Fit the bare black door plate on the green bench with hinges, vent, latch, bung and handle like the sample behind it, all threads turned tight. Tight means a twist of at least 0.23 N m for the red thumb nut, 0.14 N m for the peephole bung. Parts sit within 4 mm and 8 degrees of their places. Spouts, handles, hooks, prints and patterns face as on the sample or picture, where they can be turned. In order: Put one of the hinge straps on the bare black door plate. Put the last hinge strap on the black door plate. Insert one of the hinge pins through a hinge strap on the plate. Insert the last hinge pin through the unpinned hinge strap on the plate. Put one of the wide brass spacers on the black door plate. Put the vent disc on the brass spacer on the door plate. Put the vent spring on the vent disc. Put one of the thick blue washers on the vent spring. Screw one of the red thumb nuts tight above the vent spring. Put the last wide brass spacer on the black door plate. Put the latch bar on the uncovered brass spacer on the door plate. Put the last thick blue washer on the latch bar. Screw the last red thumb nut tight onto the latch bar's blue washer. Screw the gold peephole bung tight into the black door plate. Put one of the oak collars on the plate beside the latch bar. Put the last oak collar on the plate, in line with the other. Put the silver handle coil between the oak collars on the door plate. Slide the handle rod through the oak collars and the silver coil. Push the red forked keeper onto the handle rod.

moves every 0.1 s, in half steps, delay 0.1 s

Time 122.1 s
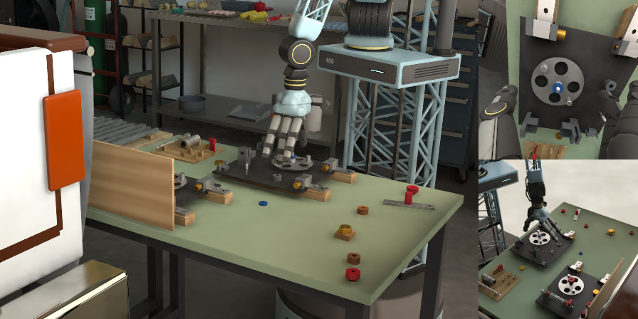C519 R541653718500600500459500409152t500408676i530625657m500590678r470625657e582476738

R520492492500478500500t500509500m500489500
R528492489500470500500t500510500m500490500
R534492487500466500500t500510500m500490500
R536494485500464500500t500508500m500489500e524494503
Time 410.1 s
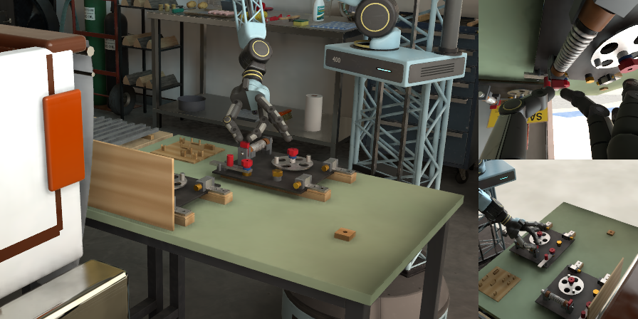C519 R507645722490570430596488474009t500481675i530615665m500514676r470616664e508507845

R498488500504502500500t500498500i500506496m500503501r500506496
R500474498508504498500t500496501i500510492m500508502r500509493
R504464498514506498500t500497501m500507502
R502466498520508498500t500495501m500507501r500504496
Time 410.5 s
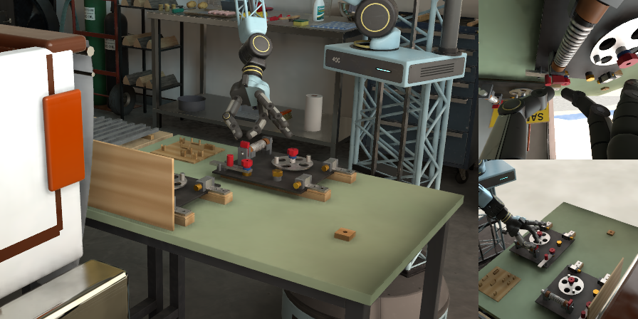C519 R507640722489574434595488471015t500479675i530622659m500518678r470623659e514497838

R502470498524510497500t500492500m500508500
R502474498524510497500t500489500m500510500r500503497
R500478498522508497500t500491500m500509500r500503497
R500480498520508496500t500494500r500503497
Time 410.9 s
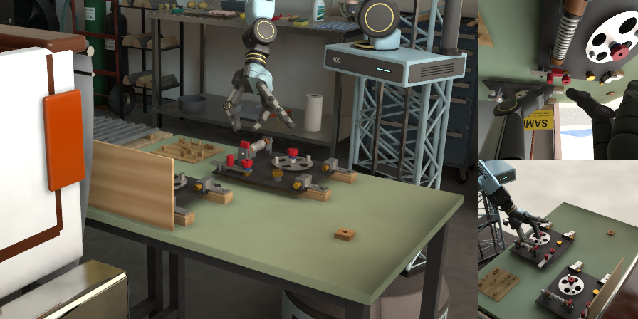C519 R508635722487584448593491463034t500470676i530624658m500528678r470621660e529478818

R500482500518508498500r500503497
R502482500516508498500r500503497
R500484498516508496500r500503497
R498484498516506496500
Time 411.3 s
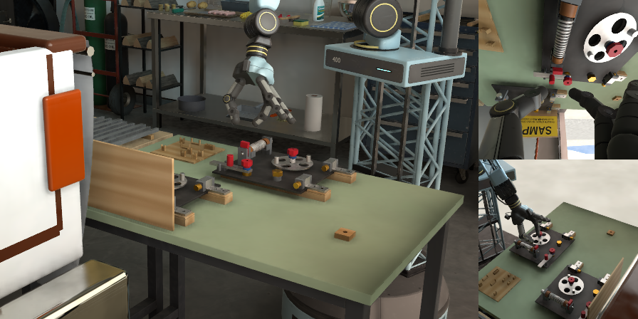C519 R508631721487591460590494456040t500468676i530624658m500530678r470619662e543468803

R500486498516506496500r500503497
R500486500516508496500r500503497
R500484498516508496500r500506495
R500482498516506494500
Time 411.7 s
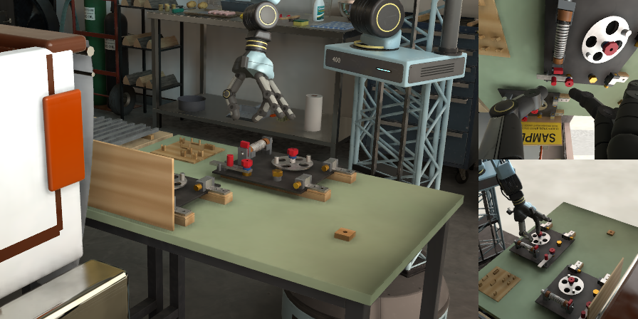C519 R508628721488595470588496452040t500468676i530624658m500530678r470618663e555464790

R500484500516506494500r500508493e543492455
R500486500516508496500r500503497e539496459
R500484498518508496500
R500486500514506496500
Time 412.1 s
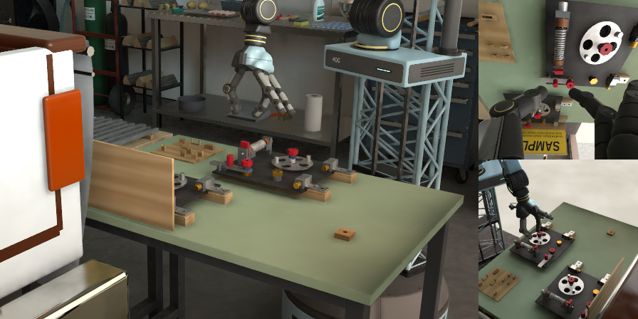C519 R508624721490598483585499447040t500468676i530624658m500530678r470624657e564462782

hold
hold
hold
hold
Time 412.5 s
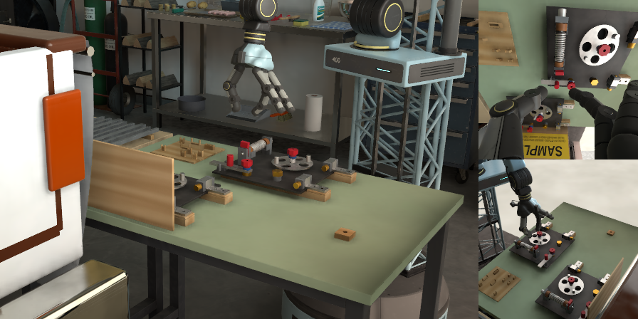C519 R508624722491598485584500446040t500468676i530624658m500530678r470624657e565462780

hold
R500500500
hold
hold
